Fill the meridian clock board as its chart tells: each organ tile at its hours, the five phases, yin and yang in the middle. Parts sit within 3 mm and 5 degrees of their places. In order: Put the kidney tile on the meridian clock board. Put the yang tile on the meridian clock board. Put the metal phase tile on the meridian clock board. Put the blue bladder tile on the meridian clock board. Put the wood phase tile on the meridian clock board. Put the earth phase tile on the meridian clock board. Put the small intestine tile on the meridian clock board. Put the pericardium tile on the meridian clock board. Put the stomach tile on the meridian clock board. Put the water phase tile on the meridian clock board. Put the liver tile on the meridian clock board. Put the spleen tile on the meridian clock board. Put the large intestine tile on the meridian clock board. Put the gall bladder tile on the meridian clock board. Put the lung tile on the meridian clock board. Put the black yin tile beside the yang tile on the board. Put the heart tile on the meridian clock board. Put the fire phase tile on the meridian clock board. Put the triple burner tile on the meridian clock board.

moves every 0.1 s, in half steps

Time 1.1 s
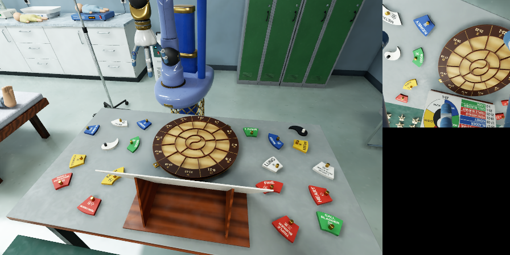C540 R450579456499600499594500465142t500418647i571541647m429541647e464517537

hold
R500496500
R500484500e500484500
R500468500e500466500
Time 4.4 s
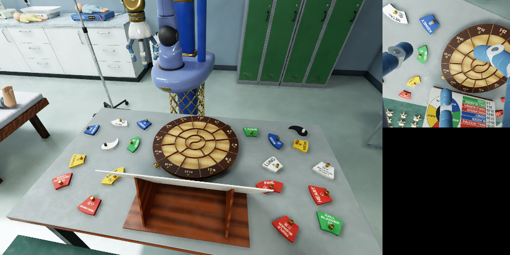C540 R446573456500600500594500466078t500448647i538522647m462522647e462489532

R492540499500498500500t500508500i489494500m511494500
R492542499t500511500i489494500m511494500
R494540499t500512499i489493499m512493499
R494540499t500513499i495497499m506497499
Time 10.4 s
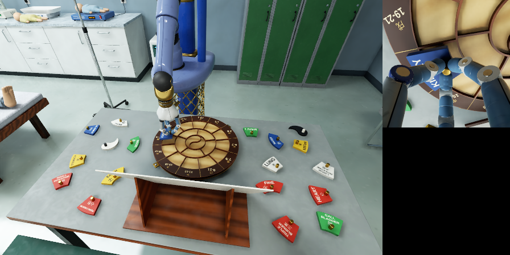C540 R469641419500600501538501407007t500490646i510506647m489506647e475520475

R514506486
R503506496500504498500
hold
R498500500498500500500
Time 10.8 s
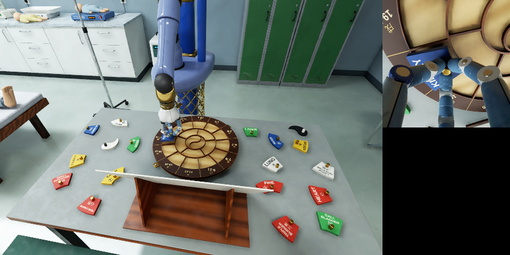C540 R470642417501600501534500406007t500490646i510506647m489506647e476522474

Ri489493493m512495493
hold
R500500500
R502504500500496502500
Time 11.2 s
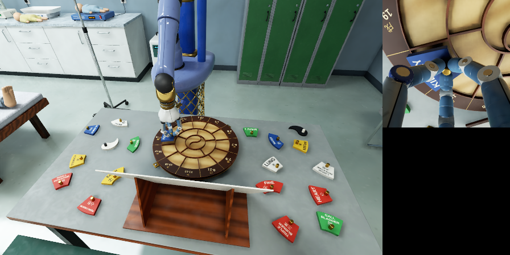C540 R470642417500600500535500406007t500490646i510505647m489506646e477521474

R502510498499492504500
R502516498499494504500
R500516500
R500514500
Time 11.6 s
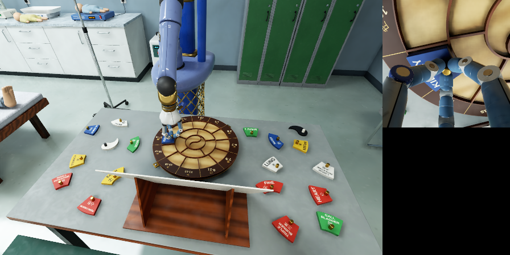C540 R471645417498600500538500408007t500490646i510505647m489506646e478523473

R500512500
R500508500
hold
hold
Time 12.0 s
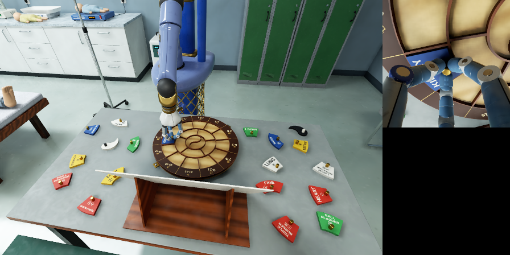C540 R471647417498600500538500408007t500490646i510505647m489506646e478524472

hold
Rt500504498i494497497m506497497
R500500500t500501500i499500500m501500500
Rt500499500i501500500m499500500
Rt500498500i501501500m499501500
R500498500t500498499i502501499m498501499
R500494502t500497500i502501500
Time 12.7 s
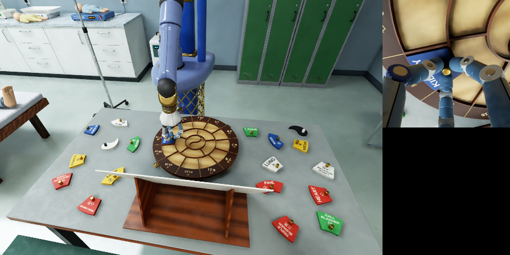C540 R471646417498600500538500408012t500487646i512507647m487508646e478524472

R500482502t500492500i507504500m493504500
R496472500t500491500i508505500m493504500
R484474498500498500500t500493500
R468480498500496500500m498501500
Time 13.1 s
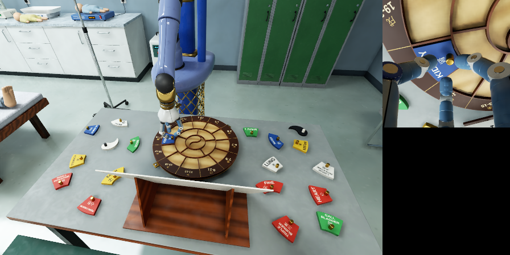C540 R468642417498600499539500408029t500478647i519511647m480511646e477522474

R441486495500492500500
R417490494502488500500e455500494
R398496491502486498500e444506489
R388500490500486498500
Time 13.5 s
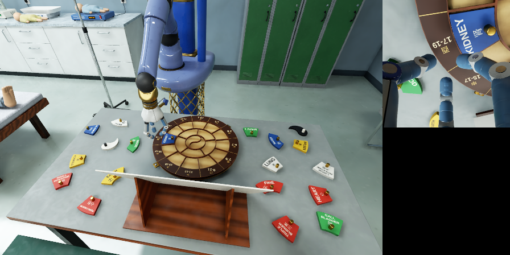C540 R450640415499600500547501412030t500477647i520512647m480511646e468521473

R384500492500486500500
R386498492500486500500
R386500492500486500500
R384500490498486500500
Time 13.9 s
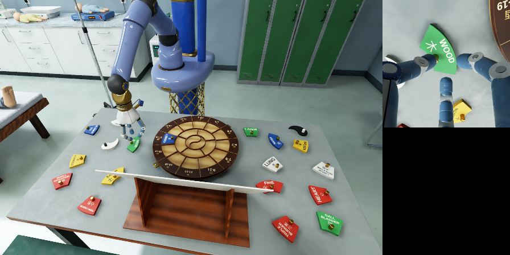C540 R425640413499600500556501417030t500477647i520512647m480511646e452525471

R384504490498486500500
R388508492500486498500
R394516491500486500500
R404518494498488500500
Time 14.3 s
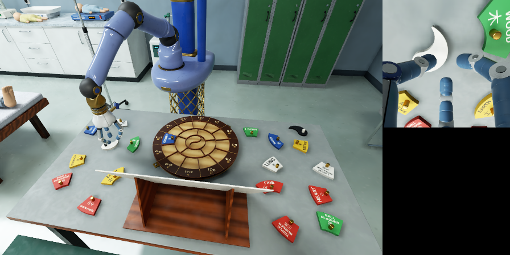C540 R401642411500600501565501424030t500477647i520512647m480511646e437534470

R433516494498492500500
R457510495498496500500
R480506499
hold
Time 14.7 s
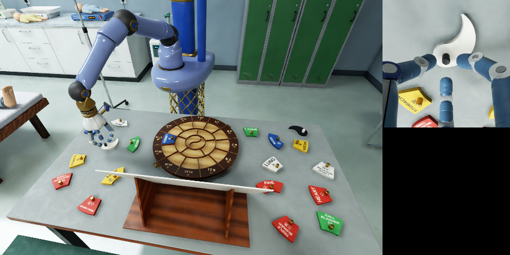C540 R393644411500600500567500426030t500477647i520512647m480511646e430540469

hold
hold
hold
R498510502t500503500i497498500m502499500
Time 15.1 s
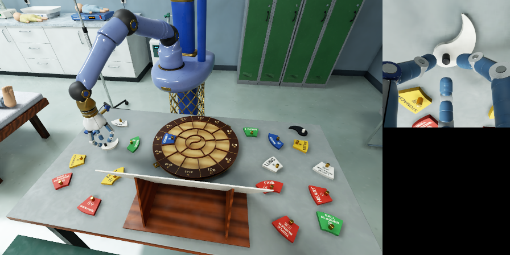C540 R393645411500600500567500426030t500477647i520512647m480511646e430540469

R499522504500498500500t500505500i495497500m504498500
R499526504t500505500
R500520502t500505500i495497500m504498500
R500510500t500505500i495497500m504498500
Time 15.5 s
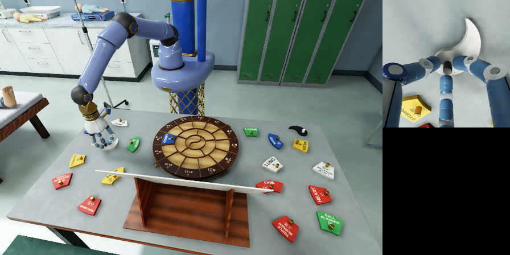C540 R393649411500600500568500426018t500484647i515508647m485509646e429542469

R500502500t500505500i495497500m504498500
Rt500505500i495497500m504498500
Rt500505500i495497499m504497500
Rt500505500m504497500
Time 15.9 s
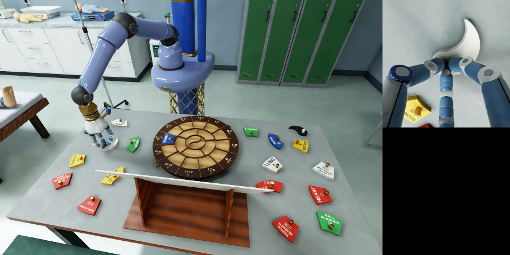C540 R393649411500600500568500426009t500489647i510506647m488507647e429542469

Rt500503498i495497497m503498498
R500498500t500506496i491495495m508496495
R500486500t500508494i487493492m512494492
R502468500i488493493m511494493
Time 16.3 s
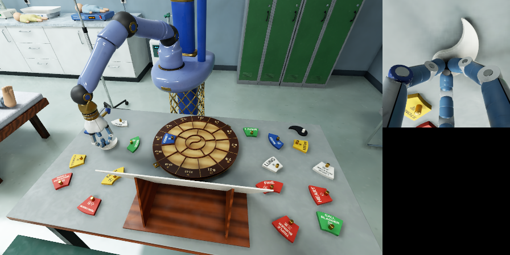C540 R393647411500600500568500426007t500490646i510505647m489507646e429542469

R516454500t500508496m510494494e523468505
R532448498
R560458496502498500500
R584472497
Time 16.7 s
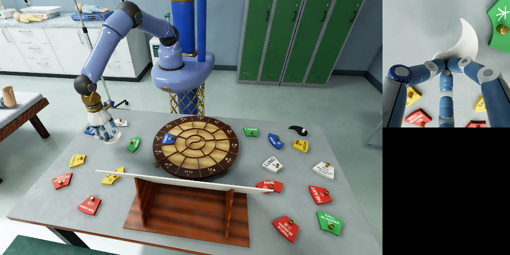C540 R402638411500600500568500427007t500490646i510505647m489507646e435534470

R602486495502498500500
R612494494502496500500
R614498496502496500500
R614498494502496500500
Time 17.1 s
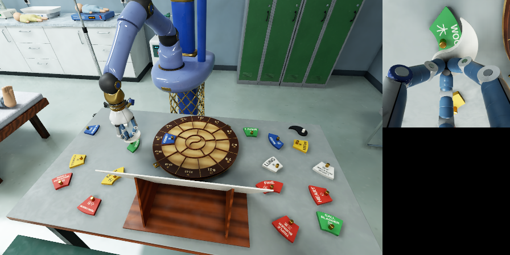C540 R426637410500600500570501428007t500490646i510505647m489507646e448527471

R616500493
R616500493502498500500
R616500495502496498500
R614498494
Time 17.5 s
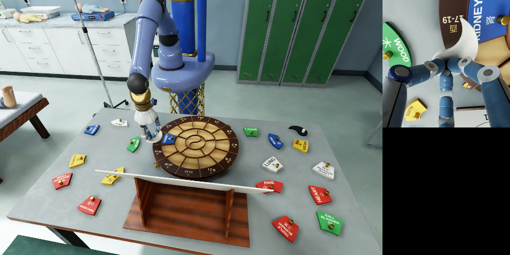C540 R448637409500600501571501430007t500490646i510505647m489507646e461524471

R614500494502498500500e564500500
R616500495502496500500e566504500
R616500495
R612500494500496498500
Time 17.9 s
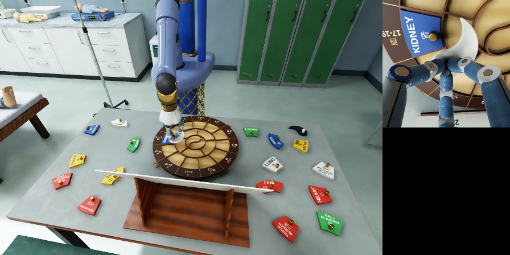C540 R476637408500600502573501431007t500490646i510505647m489507646e474525471

R604500493
R594502496502498500500
R570508497
R544518498500498498500i488495493
